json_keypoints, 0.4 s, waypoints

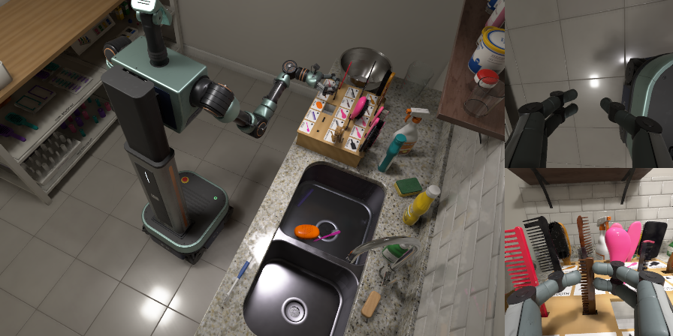R 561 -541 1077, 10 -100 0, -100 -10 0, 14, tips 0 -18 131, 12 13 131, -12 13 131. L 131 352 386, 7 13 -99, -2 -99 -13, 32, tips 0 25 145, 12 -24 147, -12 -23 146. Base. Camera -661 -806 2193, 48 26 -84, 53 -85 4
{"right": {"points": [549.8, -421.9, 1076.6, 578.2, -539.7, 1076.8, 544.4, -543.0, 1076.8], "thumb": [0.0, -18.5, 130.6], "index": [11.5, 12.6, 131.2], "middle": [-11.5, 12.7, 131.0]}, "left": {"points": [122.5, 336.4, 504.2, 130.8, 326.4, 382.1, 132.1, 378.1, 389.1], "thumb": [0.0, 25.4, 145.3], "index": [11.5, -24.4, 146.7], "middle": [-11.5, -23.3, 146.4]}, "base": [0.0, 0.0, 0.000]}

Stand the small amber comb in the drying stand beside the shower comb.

{"right": {"points": [548.7, -422.1, 1073.6, 571.3, -540.3, 1072.8, 551.4, -542.4, 1072.8], "thumb": [0.0, -8.8, 125.2], "index": [11.5, 4.6, 127.1], "middle": [-11.5, 5.4, 127.2]}, "left": {"points": [122.3, 335.6, 504.8, 130.7, 325.4, 382.7, 132.0, 377.3, 389.7], "thumb": [0.0, 25.5, 145.3], "index": [11.5, -23.9, 146.7], "middle": [-11.5, -24.0, 146.1]}, "base": [-0.2, -0.4, 0.000]}
